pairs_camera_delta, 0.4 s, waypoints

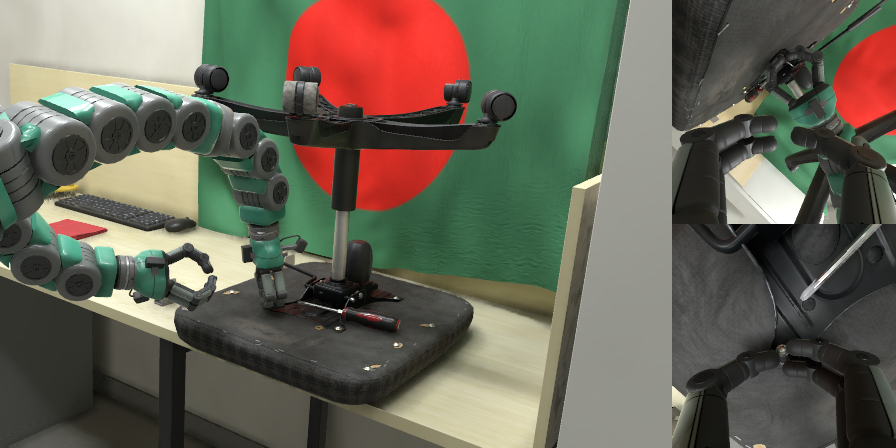R -132 162 1441, 4 94 33, 38 29 -88, 4, tips 0 -13 130, 12 11 132, -12 6 129. L -223 96 1325, 88 7 47, -23 -80 55, 12, tips 0 15 129, 12 -14 130, -12 -14 130. Camera 591, 7 -97 -25

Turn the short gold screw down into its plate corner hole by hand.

R: position x=+5 y=+0 z=-2 rotation rx=-2.1 ry=-52.3 rz=-18.1 grip=+12 thumb thumb_x=+0 thumb_y=-5 thumb_z=-1 index index_x=+0 index_y=+5 index_z=-1 middle middle_x=+0 middle_y=+8 middle_z=+0 | L: position x=+0 y=+0 z=+0 rotation rx=+0.0 ry=+0.0 rz=-0.1 grip=+1 thumb thumb_x=+0 thumb_y=+0 thumb_z=+0 index index_x=+0 index_y=+0 index_z=+0 middle middle_x=+0 middle_y=+0 middle_z=+0
